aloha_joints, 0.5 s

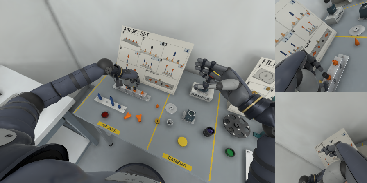R joints 4 18 4 140 -116 61 -109, 430 -87 1225, 8 100 -3, 100 -8 -6, 96, tips 15 -12 123, 21 106 124, 4 106 125, -13 107 122, -28 104 102. L joints 38 45 -50 97 66 -51 -10, 547 165 929, 2 -10 -99, -69 72 -8, 16, tips 16 -25 124, 15 -69 126, 7 -44 69, -10 -40 62, -22 -40 55. Torso joints 799. Base. Head 16 54. Camera 121 20 1501, 56 16 -81, 27 -96 0
[0.657, 0.792, -0.872, 1.692, 1.158, -0.887, -0.182, 0.17, 0.016, -0.025, 0.124, 0.015, -0.069, 0.126, 0.007, -0.044, 0.069, -0.010, -0.040, 0.062, -0.022, -0.040, 0.055, 0.070, 0.308, 0.070, 2.449, -2.024, 1.066, -1.905, 1.00, 0.015, -0.012, 0.123, 0.021, 0.106, 0.124, 0.004, 0.106, 0.125, -0.013, 0.107, 0.122, -0.028, 0.104, 0.102, 0.799, 0.000, 0.000, 0.000, 0.275, 0.944]

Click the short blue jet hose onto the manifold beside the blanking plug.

[0.545, 1.018, -0.859, 1.955, 1.225, -0.890, -0.253, 0.17, 0.016, -0.025, 0.124, 0.015, -0.069, 0.125, 0.007, -0.044, 0.072, -0.010, -0.040, 0.066, -0.022, -0.040, 0.058, 0.071, 0.309, 0.071, 2.447, -2.023, 1.065, -1.906, 1.00, 0.015, -0.012, 0.123, 0.021, 0.106, 0.124, 0.004, 0.106, 0.125, -0.013, 0.107, 0.122, -0.028, 0.104, 0.102, 0.799, 0.000, 0.000, 0.000, 0.275, 0.944]
